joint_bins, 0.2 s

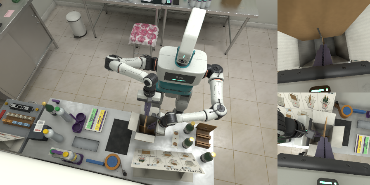R joints 135 42 -97 106 -70 95 63, 445 -178 343, 34 0 -94, -1 -100 0, 2. L joints 93 4 -84 75 -80 72 -20, 474 -147 161, 0 -44 -90, -100 1 0, 2. Torso joints 371. Base. Camera 828 -133 1315, -47 -11 -88, -19 98 -2

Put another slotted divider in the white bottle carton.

122 127 126 138 122 119 137 0 128 128 128 128 128 128 128 0 128 128 128 128
